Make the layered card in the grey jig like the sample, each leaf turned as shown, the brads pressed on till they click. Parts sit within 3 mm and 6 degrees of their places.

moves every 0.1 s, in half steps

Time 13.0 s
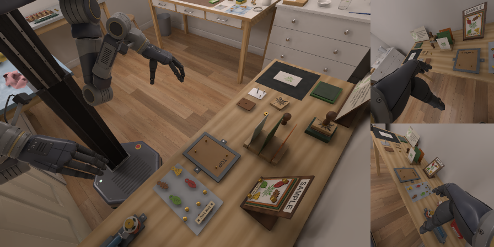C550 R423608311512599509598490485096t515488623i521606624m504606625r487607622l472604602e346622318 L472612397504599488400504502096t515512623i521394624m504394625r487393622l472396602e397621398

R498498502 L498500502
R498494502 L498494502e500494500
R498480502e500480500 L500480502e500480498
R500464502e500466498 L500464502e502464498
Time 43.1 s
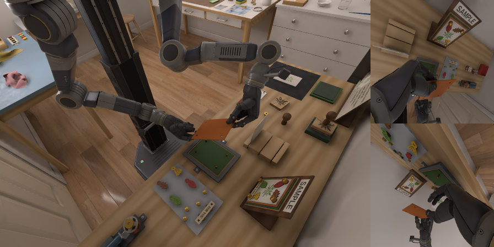C550 R494645359574447458546585474020t515530625i524565625m506564625r490541566l478539559e377613389 L527623348417532455453415526000t514460624i521449625m506448624r489457556l478459551e483590400

R516480498494506504500
R522476493496506504500
R524478491496504502500
R522482491
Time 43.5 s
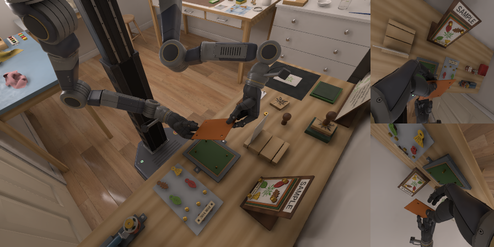C550 R499640357574448457543585469018t515530625i524563625m506563625r490541566l478539559e380614390 L528623348417532456453415526000t514460624i521449625m506448624r489457556l478459551e483590400

R518486491
R510492496
hold
R498498502
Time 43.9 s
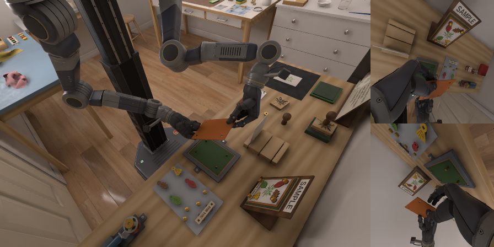C550 R501639356574448457543585469018t515530625i524563625m506563625r490541566l478539559e382614390 L528623348417532456453415526000t514460624i521449625m506448624r489457556l478459551e483590400

Rt500505500i500495500m500495500
hold
Rt500505500i500495500m500495500
Rt500505500i500495500m500495500
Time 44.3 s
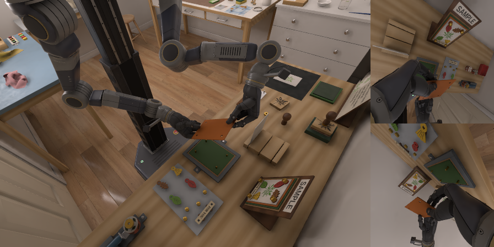C550 R501639356574448457543585470007t515536625i524557625m506558625r490541566l478539559e382614390 L528623348417532456453415526000t514460624i521449625m506448624r489457556l478459551e483590400

Rt500505500i500495500m500495500
Rt500505500i500494500m500495500
Rt500505500m500495500
Rt501509497i498496498m500497498
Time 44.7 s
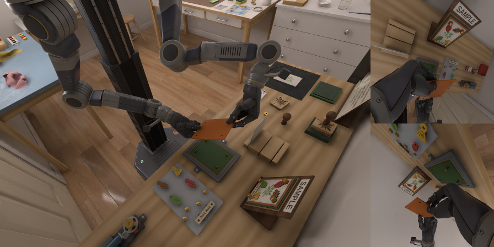C550 R500639356574448457543585470000t515539625i525553626m506553626r490541566l478539559e382614390 L528623348417532455453415526000t514460624i521449625m506448624r489457556l478459551e483590400

Rt502519492i497492496m500493495r500500497l501500498
Rt503526487i497489494m499490493
Rt503524489r500500497l501501497
Rt503524489i497487495m499488494r500500497
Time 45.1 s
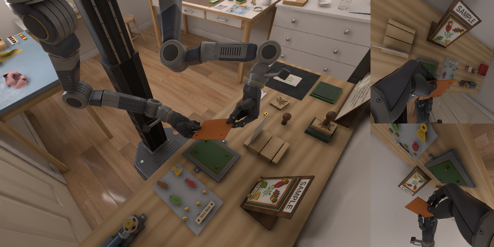C550 R501639356574448457543585470000t515541624i524553625m506553625r490541562l479540556e382614390 L527623348416532456453415526000t514460624i521449625m506448625r489457556l478459551e483590400

Rl500500498
Rr500500497l500500498
hold
Rr500501497l500501498 Lt501488496i500507497m500504498
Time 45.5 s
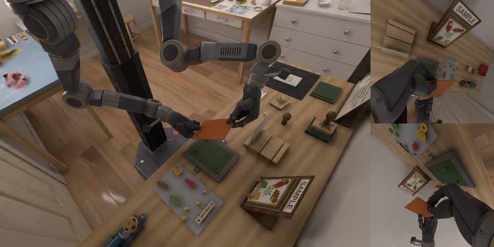C550 R501639356574448457543585470000t516541624i524553626m508553625r490541559l479540553e382614390 L527623348416532456453415526000t514461624i522449625m506448625r489457556l478459551e483590400

Lt501500500i500501500m500501500
Lt500501500i499498500m500499500
Rr499501498l500501498 Lt500502500i500497500m500497500
Lt500503500i500496500m500496500
Lt500508500i500490500m500491500r500501502l500501502
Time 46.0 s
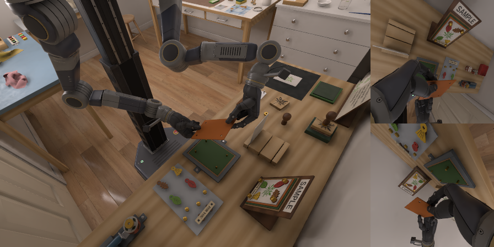C550 R501639356574448457543585470000t516541624i524553626m508553625r490542556l478542551e382614390 L528623348417532455453415526004t514464624i522446625m506445625r489457556l478459551e483590400

Lt501506500i500491500r501504503l500501504
Lt501503500i501494500r500501505l500501503
Li502498500r500501503l501501505
Lm500499500r500499505
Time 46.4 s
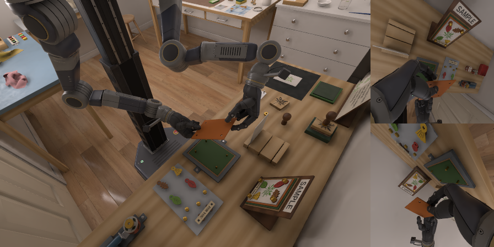C550 R501639356574448457543585470000t516541624i524553626m508553625r490542556l478542551e382614390 L528623348416532456453415526017t514469624i523437625m506437625r490459560l478460555e483590400

Ll501501504
Lr500499503l500500502
L504496506r500500502l500500501
L512492510
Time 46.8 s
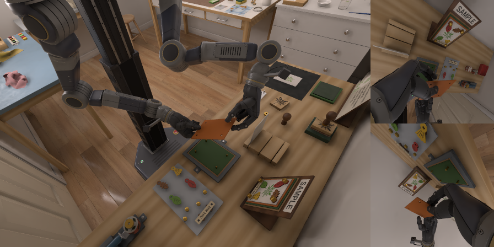C550 R501639356574448457543585470000t516541624i524553626m508553625r490542556l478542551e382614390 L528623348417532455453415526017t515469624i523437625m506437625r490459565l478461559e484590400

L522490515r500501501
L531486519r500501501
R498502502504502504500 L533486521e530486493
R498506504510504512500 L525490517
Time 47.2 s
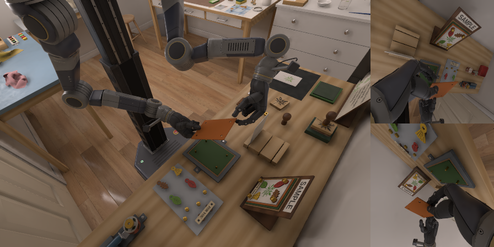C550 R501639356574449456542586470000t516541624i524553626m508553625r490542556l478542551e382614390 L534620351417532455453415526017t515469624i523437625m506437625r490460566l478461559e489588399

R496508504517506520500 L518494513498500498500t500501500i500499500m500499500
R494510506521510527500 L516498514494502490500
R496510508525510533500 L520502515488504484500i500499500
R498512508527510533500 L531506521483508478500
